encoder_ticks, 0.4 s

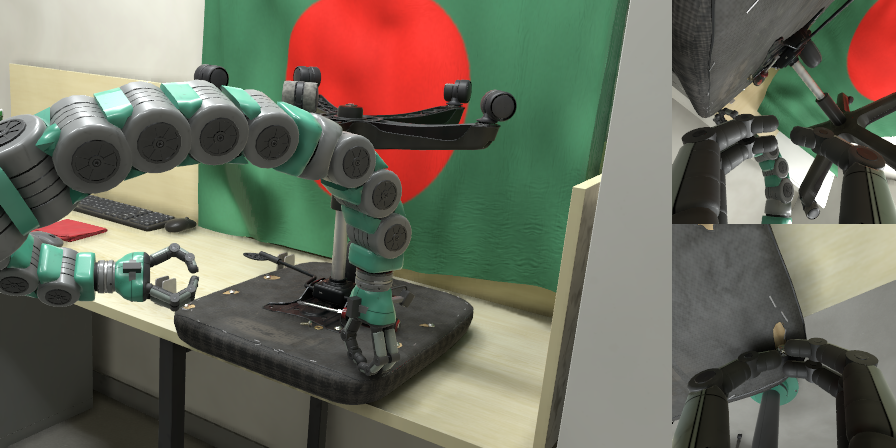R joints 13 19 14 12 -15 24 88, 647 -584 66, 0 1 -100, -51 -86 -1, 1, tips 0 -11 129, 12 9 131, -12 6 129. L joints -9 17 -30 29 6 -30 -100, 681 -235 152, 58 -82 1, 58 42 70, 11, tips 0 15 130, 12 -13 131, -12 -14 131. Camera -406 -931 591, 90 36 -25, 39 -92 7
2198,2269,2208,2182,1879,2322,3048,1,0,-11,129,12,9,131,-12,6,129,1946,2238,1708,2382,2115,1703,906,11,0,15,130,12,-13,131,-12,-14,131

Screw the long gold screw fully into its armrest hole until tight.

2139,2270,2244,2171,1846,2330,3657,0,0,-7,127,12,4,129,-12,3,128,1946,2238,1709,2382,2116,1703,906,11,0,15,130,12,-14,131,-12,-14,131
